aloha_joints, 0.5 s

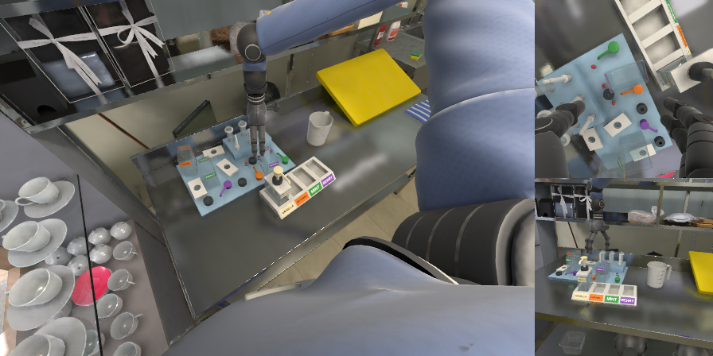R joints 112 40 -126 110 -64 8 -3, 726 -254 220, 1 0 -100, -94 35 -1, 127, tips 0 -75 177, 15 74 179, -15 74 179. Torso joints 850. Head -24 53. Camera 125 -36 807, 54 -24 -80, -40 -92 0
[1.962, 0.697, -2.199, 1.927, -1.123, 0.142, -0.046, 0.83, 0.000, -0.075, 0.177, 0.015, 0.074, 0.179, -0.015, 0.074, 0.179, 0.850, -0.411, 0.929]

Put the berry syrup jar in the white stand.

[1.928, 0.771, -2.202, 1.948, -1.127, 0.095, -0.449, 0.84, 0.000, -0.076, 0.177, 0.015, 0.075, 0.179, -0.015, 0.075, 0.179, 0.850, -0.410, 0.928]
